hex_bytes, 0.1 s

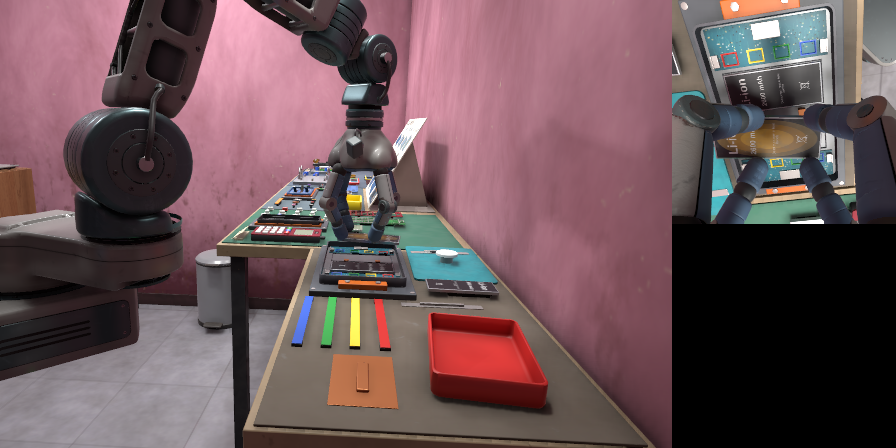R 45 166 740, 0 100 0, -56 0 83, 51, tips 0 -36 158, 36 0 158, 0 34 157, -34 0 157. Base. Camera 240, 1 21 98, 100 -3 0

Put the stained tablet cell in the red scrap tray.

81D74E7FF7FF8008ECC60800800800800800800800800800800800800800800800
